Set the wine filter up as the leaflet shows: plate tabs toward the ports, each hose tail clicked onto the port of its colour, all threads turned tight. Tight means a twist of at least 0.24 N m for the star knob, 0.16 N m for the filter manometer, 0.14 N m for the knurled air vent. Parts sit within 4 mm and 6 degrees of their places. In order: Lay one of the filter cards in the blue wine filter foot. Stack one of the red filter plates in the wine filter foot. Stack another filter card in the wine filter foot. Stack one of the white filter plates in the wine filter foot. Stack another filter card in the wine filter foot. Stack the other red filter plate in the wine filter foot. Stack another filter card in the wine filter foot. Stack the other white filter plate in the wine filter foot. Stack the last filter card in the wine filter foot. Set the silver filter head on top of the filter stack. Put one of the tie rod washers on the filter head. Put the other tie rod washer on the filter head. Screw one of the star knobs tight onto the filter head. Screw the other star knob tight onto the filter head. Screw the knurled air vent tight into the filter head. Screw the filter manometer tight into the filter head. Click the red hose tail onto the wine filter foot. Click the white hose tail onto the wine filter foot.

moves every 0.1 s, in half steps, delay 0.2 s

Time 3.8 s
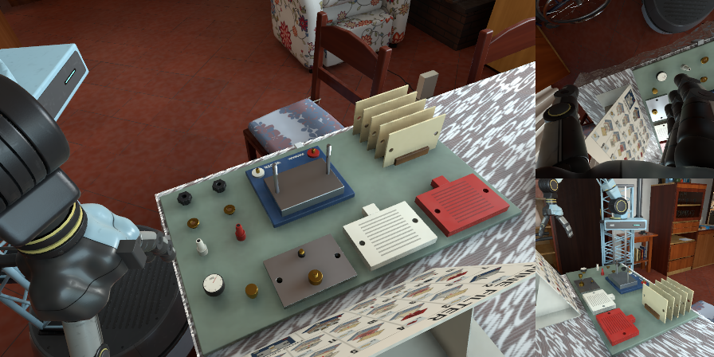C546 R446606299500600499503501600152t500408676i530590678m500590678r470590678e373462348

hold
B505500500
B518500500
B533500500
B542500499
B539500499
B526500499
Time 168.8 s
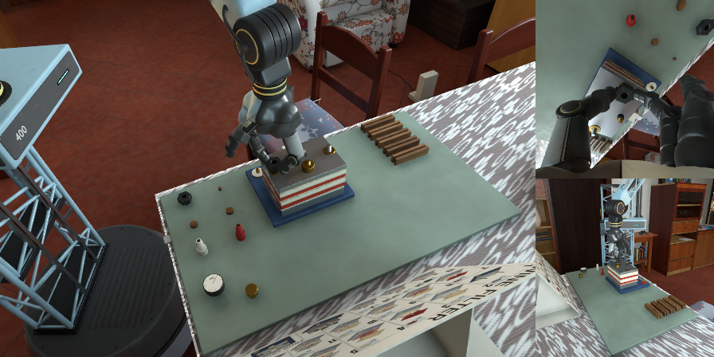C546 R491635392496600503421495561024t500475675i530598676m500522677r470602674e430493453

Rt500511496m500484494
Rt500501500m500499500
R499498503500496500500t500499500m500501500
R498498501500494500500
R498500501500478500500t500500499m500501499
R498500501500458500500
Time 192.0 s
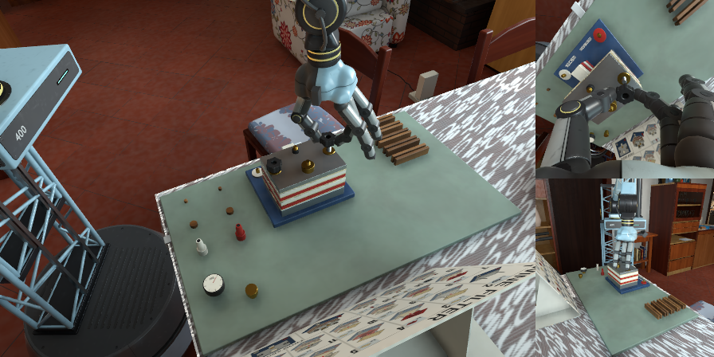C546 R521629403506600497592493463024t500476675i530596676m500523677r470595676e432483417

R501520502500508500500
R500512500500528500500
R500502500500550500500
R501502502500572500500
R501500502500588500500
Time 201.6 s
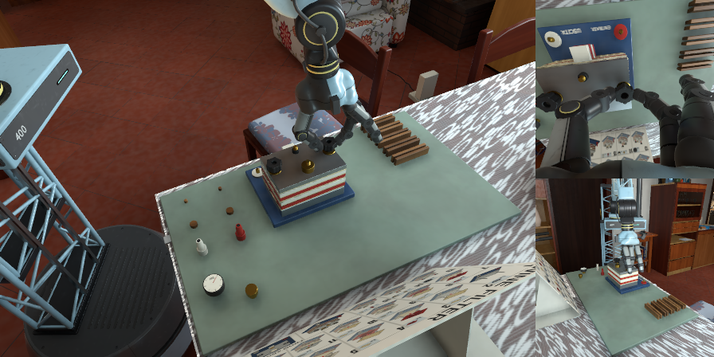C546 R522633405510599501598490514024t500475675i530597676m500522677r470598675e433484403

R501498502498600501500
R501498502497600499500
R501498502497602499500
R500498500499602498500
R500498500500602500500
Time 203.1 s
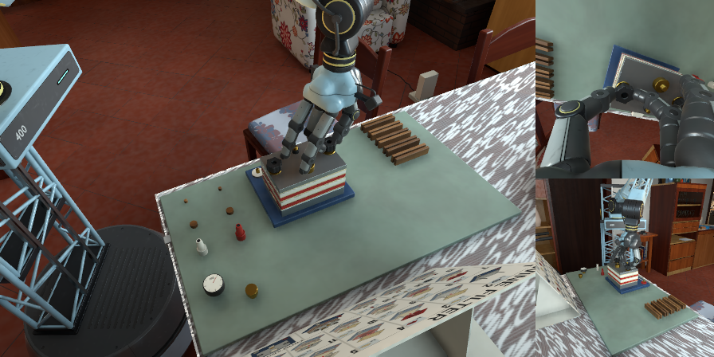C546 R522634405492600495416491447024t500475675i530597676m500522677r470598675e439502448

R498498501498592501500
R498498501500578500500
R498498501500560500500
R498498501500536500500
R498498501500516500500
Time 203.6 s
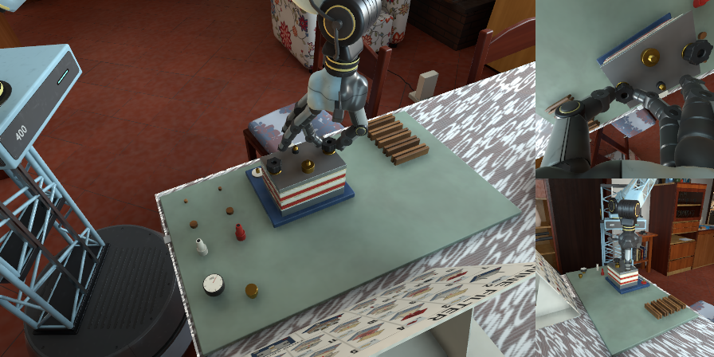C546 R522634405491600502403491523024t500474675i530597676m500522677r470598675e441509454

R499498503
hold
R498498501
Rt500516494m500476490
R499498503t500504499m500494498
R498498501t500499500m500501500
R498498501500496500500
R498498501500490500500t500500499
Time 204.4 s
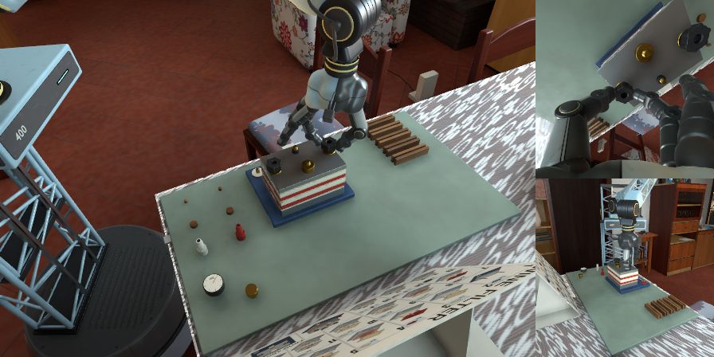C546 R522634405492600503407491535026t500473675i530597676m500523677r470598675e441509454

R500500500500476500500t500500499m500501500
R500500500500458500500t500497500m500503500
R499500498500434500500t500494500i500511494m500508500r500511494
R500498500500416500500t500493500i500516490r500516490
R500498500500404500500t500495500i500516490r500520487
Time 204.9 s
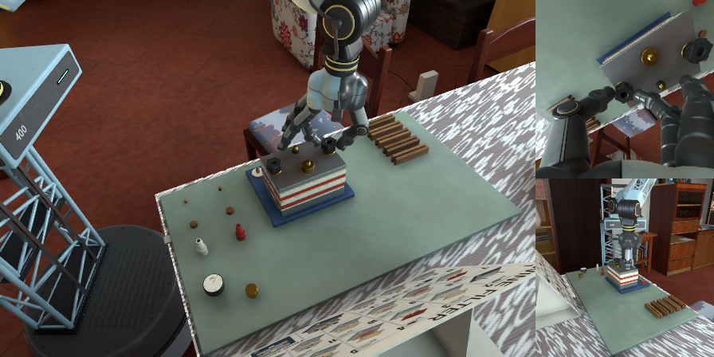C546 R522634405491600501401491514032t500471675i530597676m500525678r470598675e441508453

R500500500498398501500t500499500i500515490r500516488e491478487
R498500501498396501500i500513490r500511491
R499500503500398500500r500506495
R498498501500398500500t500501501i500506495
R499498498500398500500
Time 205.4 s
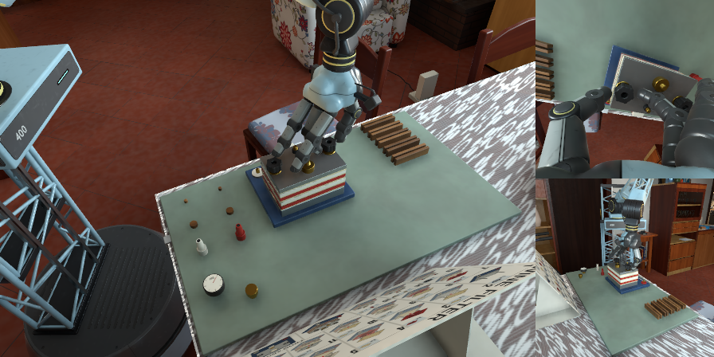C546 R522634405493600494426491434043t500466675i530620661m500532678r470619662e439502449

R498498501500398500500r500504496
R500500500500400500500
R500498500500398500500
R497500499500398500500r500504496
R499498498500398500500r500503497
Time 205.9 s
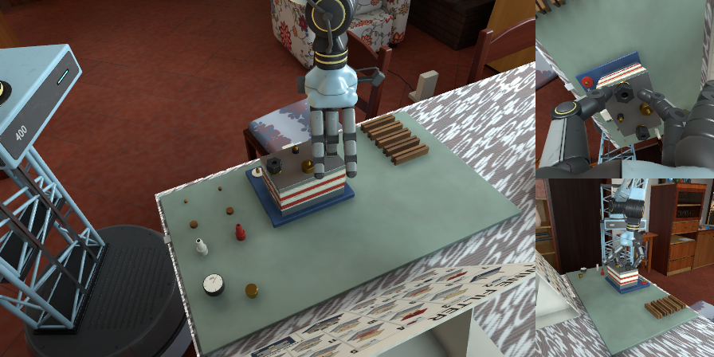C546 R522634405501600490506490401042t500466676i530625657m500532678r470622660e436494440

R499500498500400500500
R500498500500400500500
R497500499500398500500
R499498498501398502500r500503497
R501500497503398501500
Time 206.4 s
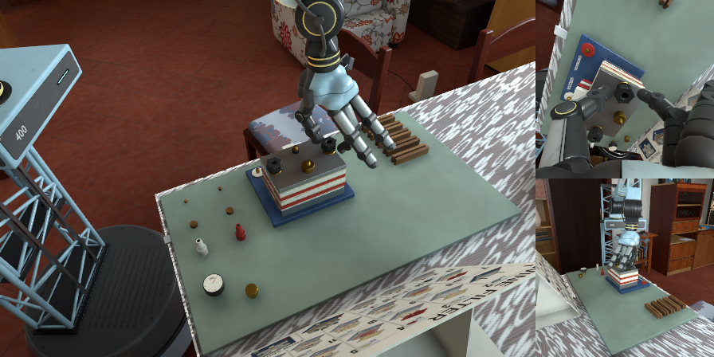C546 R522633405508599494582489443042t500466676i530625657m500532678r470621661e434487425

R501500497503398501500
R498500496502398499500r500503497
R499500498500400500500
R500500500501400502500r500503497
R500500500501398502500r500503497
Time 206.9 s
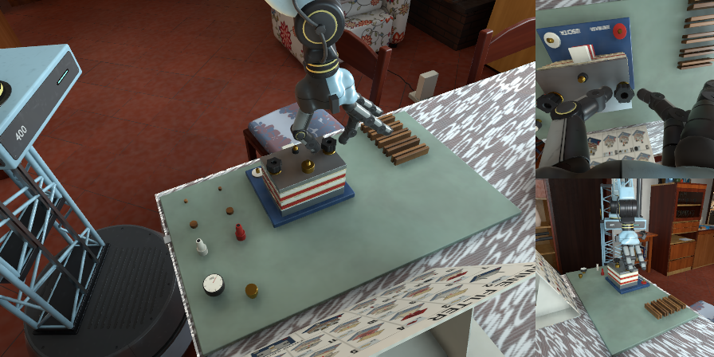C546 R522633405510599502595490530042t500466676i530625657m500532678r470619662e433484404

R501500497501398502500r500503497
R501500497503398501500r500503497e507522437
R500502500503398501500
R500500500500398500500r500505496
R499500498500398500500
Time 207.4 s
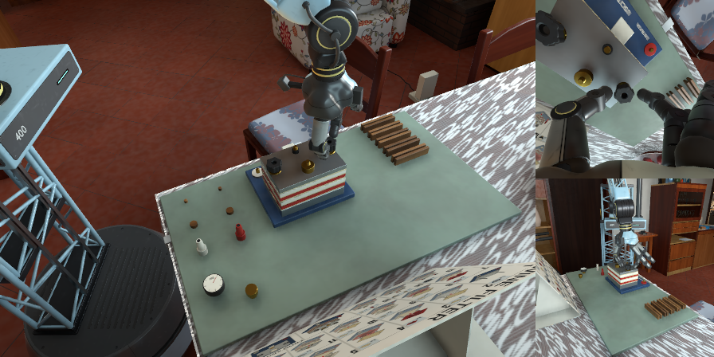C546 R522633405504600508535491593042t500466676i530625657m500532678r470616664e434488387

R502500499500396500500
R502502499501394502500r500505496
R500502500500394500500r500504496
R501500502500400500500
R501500502500406500500r500504496
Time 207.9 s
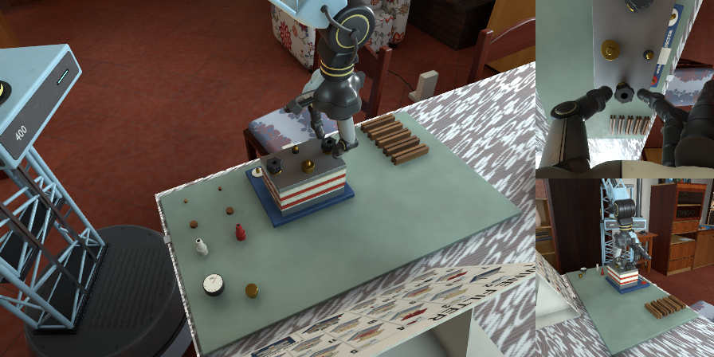C546 R522633405496600507446491584042t500466676i530625657m500532678r470621660e436495374

R501500502500420500500
R500500500500438500500
R498500501500462500500
R498500501498482501500
R500500500
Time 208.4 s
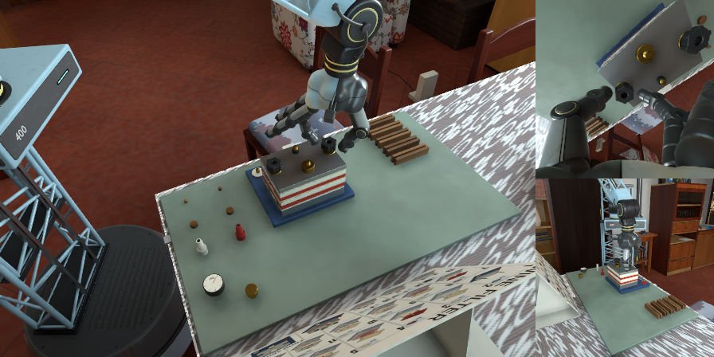C546 R522633404492600503405492529042t500466676i530625657m500532678r470621660e438501368

hold
hold
R500500500500502500500t500503500m500499501r500503497
Rt500506500m500495501
R500500500500502500500m500492500
Rt500506500m500494500r500504496
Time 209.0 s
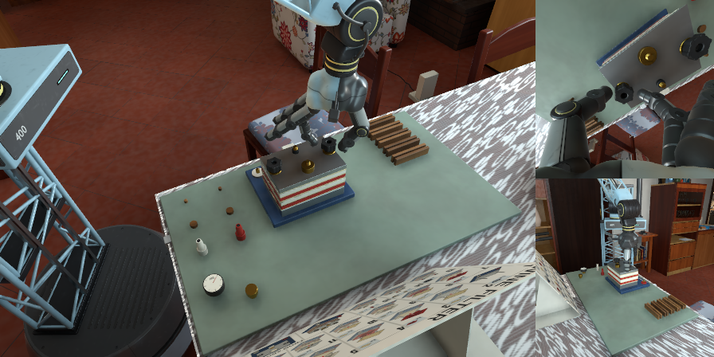C546 R522633404492600502404492525042t500467676i530625657m500532678r470621660e438502368

R500500500500502500500t500506500m500494500
R500498500500504500500t500503499m500496499
R498498501500520500500t500512496i500497502m500483494r500502498
R498500501502538499500t500521491i500494505m500470486r500498501
R498500501502562499500t500524490i500492506m500467484r500495504
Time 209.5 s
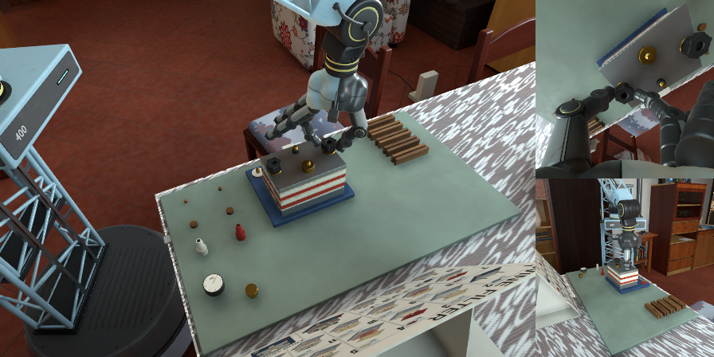C546 R522633404492600502404492527028t500473677i530625657m500524678r470620661e438502368

R498498501500580500500i500492506r500494505
R498498501500596500500t500523491i500492506m500467485r500496503
R498498501500604500500t500524490i500492505r500497502
R498498501500608500500i500492505r500497502
R498498501500606500500i500492505
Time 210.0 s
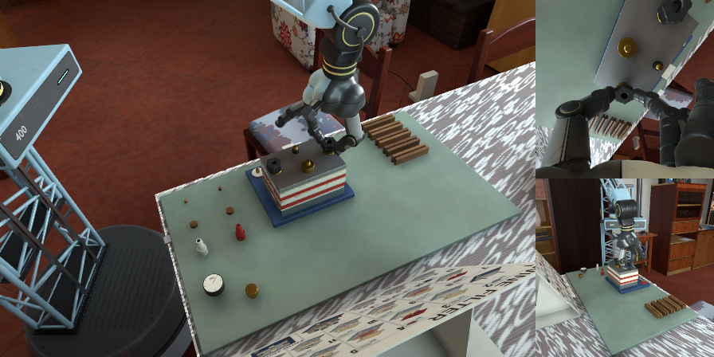C546 R522634405495600506434492574024t500474675i530615665m500522677r470611668e437497372

R498498501502604499500t500524491i500492505r500497502
R498496501502604499500i500492505
R498498501500604500500t500523491i500492504
R499498503500604500500i500492504
R499496503500604500500
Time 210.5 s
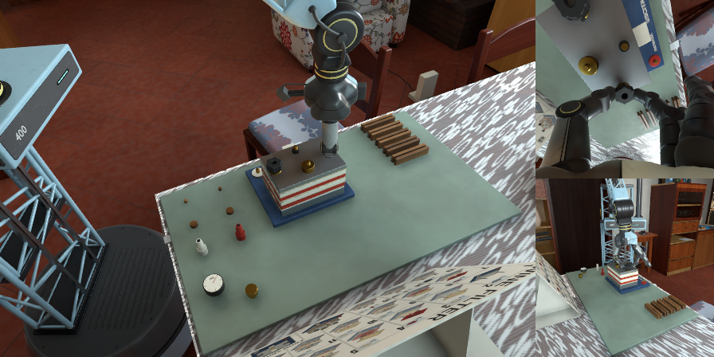C546 R522634404503600509521491597024t500475675i530603672m500522677r470608671e434490383

R500496500500602500500m500468486
R499498503500600500500
R501498502499600498500
R501496502499600498500t500521492m500469486
R501496502499600498500
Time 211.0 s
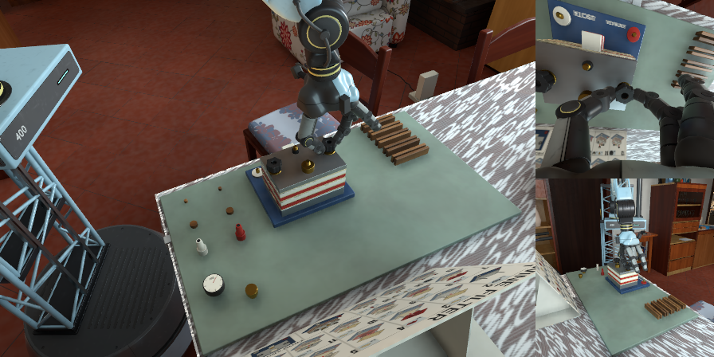C546 R522634405509600504590490543024t500475675i530595676m500522677r470607671e433485399

R501498502500600500500
R501498502498598501500m500470487
R501496502498598501500
R501496502498600501500
R500498500499602498500
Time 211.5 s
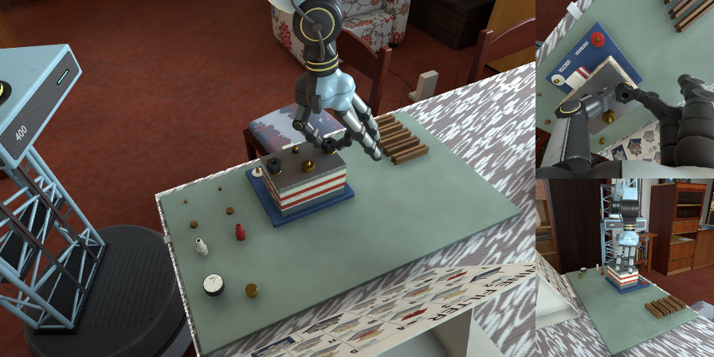C546 R522634405509600496590490458024t500475675i530595676m500522677r470607671e434485418

R500498500499602498500
R500498500500602500500
R502498499500604500500
R502498499498604501500
R500496500498604501500
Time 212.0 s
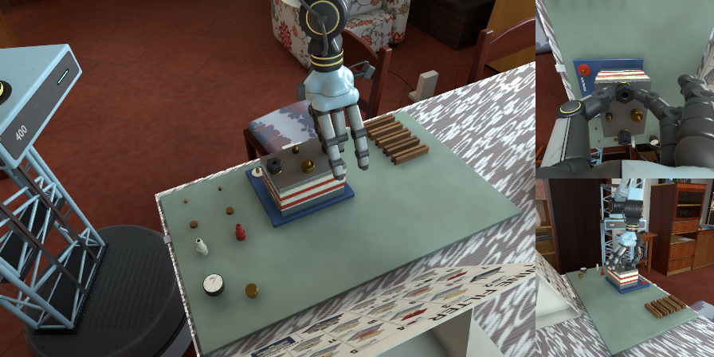C546 R522634405503600491524491403024t500475675i530595676m500523678r470607671e435491436

R500498500500604500500t500520492m500471487
R499498498500604500500
R499498498500604500500
R499498498500604500500
R499496498500604500500
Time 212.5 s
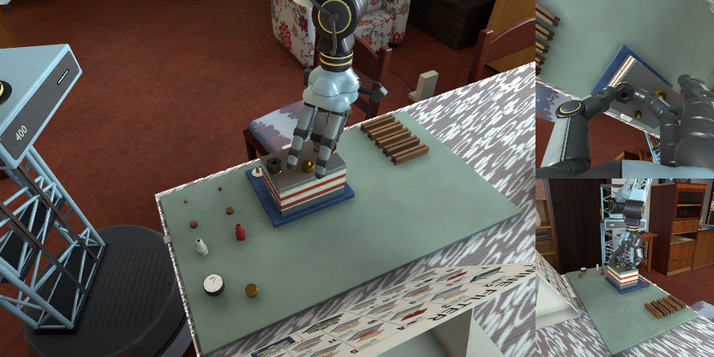C546 R522634405495600493437491423025t500475675i530595676m500522678r470607671e438500447

R497498499500602500500
R497498499500598500500
R497498499500592500500
R498498501500578500500e504520518
R498498501500562500500
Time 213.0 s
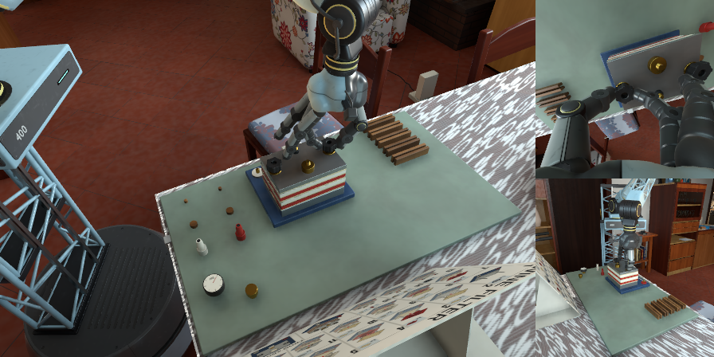C546 R522634405491600500400491502024t500475675i530595676m500522678r470607671e440507452

R498498501500536500500
R498498501500514500500
hold
hold
Rt500512496m500482493
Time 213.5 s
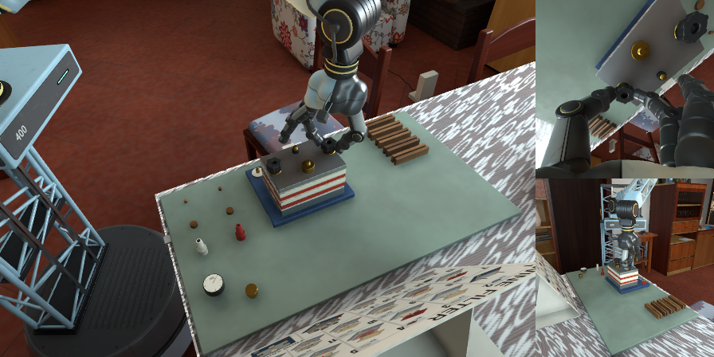C546 R522634404492600504412491546024t500475675i530595676m500522678r470607671e441511455

Rt500502499m500497499
Rt500499500m500501500
R498498501500494500500
R498498501500480500500t500500499m500501500
R498498501500462500500t500500499
R500500500501438502500t500497500m500504500
R500500500501420502500t500494500i500513493m500507500r500508494
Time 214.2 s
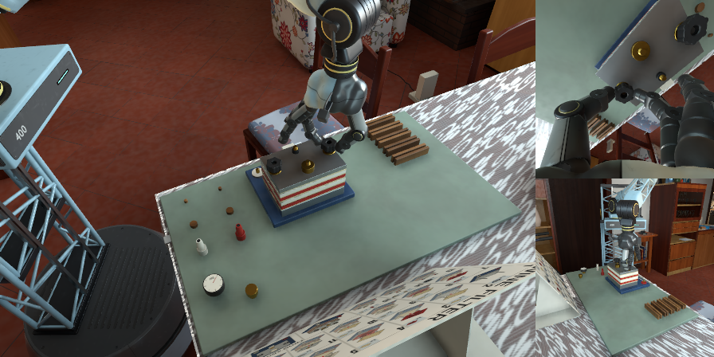C546 R522634405492600504409491541029t500472676i530595676m500524678r470607671e441510455

R500500500500406500500t500493500i500517491r500513491
R499498503500398500500t500494500i500520488r500514489
R500498500500396500500t500498500i500516489r500511491e490476485
R500500500500398500500t500501500i500513490r500507494
R498500501500398500500i500509493
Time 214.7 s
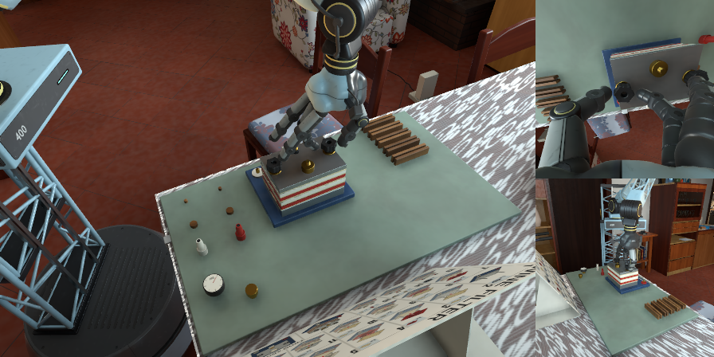C546 R522634405491600498404491472042t500465676i530611668m500531678r470617663e440505451

R498498501500398500500
R500498500500398500500i500502498r500501499
R500500500500400500500r500501499
R498500501500400500500
R499498498500398500500i500503497
